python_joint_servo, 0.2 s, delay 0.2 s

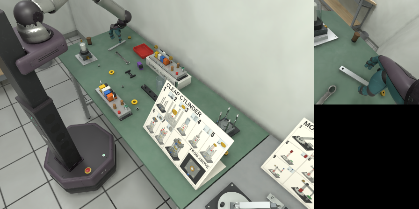R joints -10 89 -22 52 -105 -61 52, 631 112 59, -1 0 -100, 6 100 0, 62, tips 15 8 124, 24 85 125, 6 85 125, -10 41 66, -21 39 59. Torso joints 900. Base. Camera -353 -1029 1009, 52 40 -75, 61 -79 0
arm.servo_j([-0.172, 1.558, -0.382, 0.905, -1.832, -1.064, 0.899])
arm.gripper.move(0.062)
arm.move_thumb(0.015, 0.008, 0.124)
arm.move_index(0.024, 0.085, 0.125)
arm.move_middle(0.006, 0.085, 0.125)
arm.move_ring(-0.010, 0.041, 0.066)
arm.move_little(-0.021, 0.039, 0.059)
torso.move(0.900)
base.move(0.000, 0.000, 0.000)

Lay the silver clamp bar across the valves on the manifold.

arm.servo_j([-0.163, 1.624, -0.376, 0.846, -1.817, -1.039, 0.893])
arm.move_index(0.024, 0.086, 0.125)
arm.move_middle(0.006, 0.086, 0.125)
arm.move_little(-0.022, 0.039, 0.058)
